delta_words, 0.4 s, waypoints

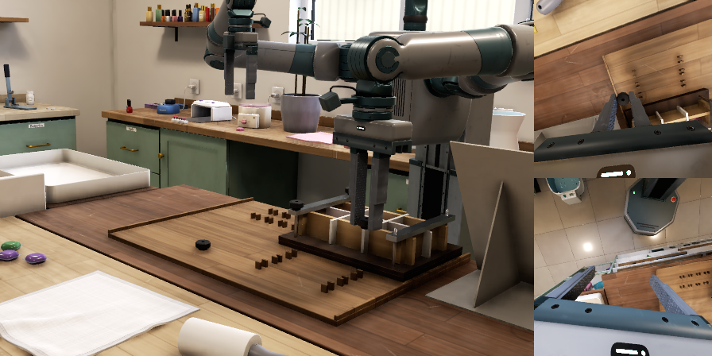R -73 151 1836, 0 100 0, 46 0 -89, 128. L 170 285 1029, 0 100 -1, -61 1 79, 29. Base. Camera 425, 1 21 98, 100 -3 0

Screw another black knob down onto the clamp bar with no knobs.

R right 0 tipaway 0 L right 20 up 9 away 33 ccw 56 close 29
